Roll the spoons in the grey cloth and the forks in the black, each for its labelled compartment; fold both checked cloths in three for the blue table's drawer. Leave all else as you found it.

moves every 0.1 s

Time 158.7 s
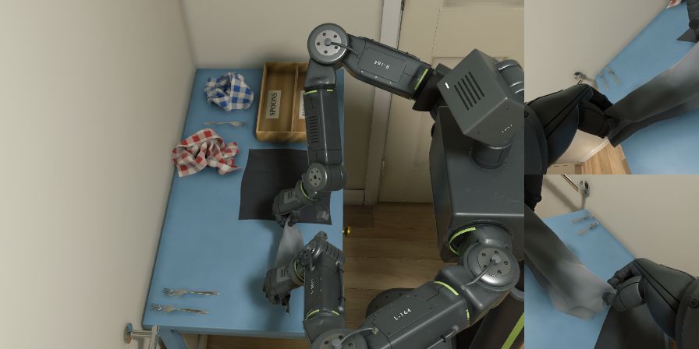C553 R489819449502600500400502509000t514535603i519547606m503546605r489541602l476543592e518733510 L484819403502600500600498491000t514462602i518450605m503449604r489453603l477452592e511745331

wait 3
R498499501r500499500 L498500500
R494500501 L493500501
R487500502500500501500 L487500502
R481500502 L481500502500500501500
R475500502 L475500502
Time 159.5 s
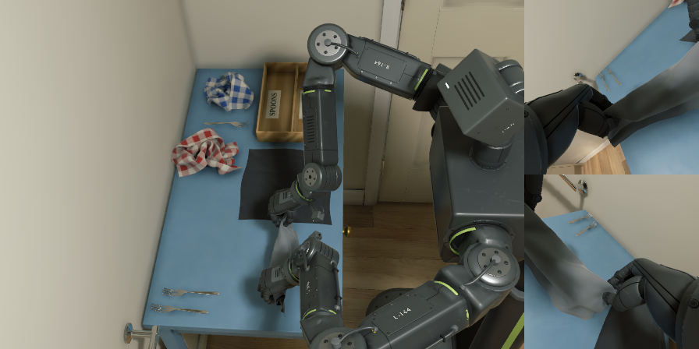C553 R485819449502600500400502509000t514535603i519547606m503546605r489540602l476542592e518733509 L480819404502600500600498491000t514462602i518450605m503449604r489454603l477452592e511745332

R472500503 L471500503
R470501503500500501500 L469500503500500501500e495498509
R469501503 L469501503e494497511
R471501503e497508497 L471501503500500502500
R474500503500500502500e497513499 L474501502
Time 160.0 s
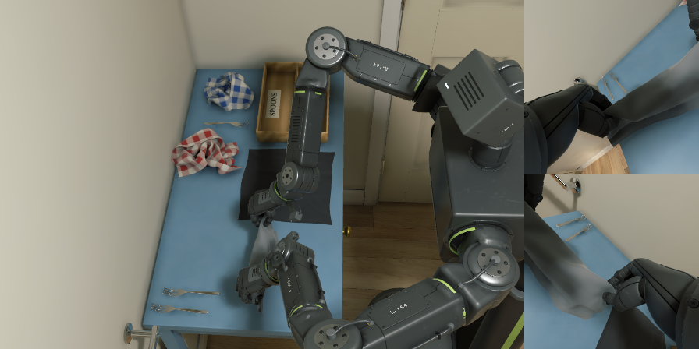C553 R472820450501600500400501509000t514535603i519547606m503546605r489540602l476542592e517734508 L467820405501600500600499491000t514462601i518450605m503449604r489454603l477452592e509744336

R480501503e498515501 L481501502
R486501502 L487501501
R493502501 L494502501
R499504500 L498503500
R502505500 L502505500
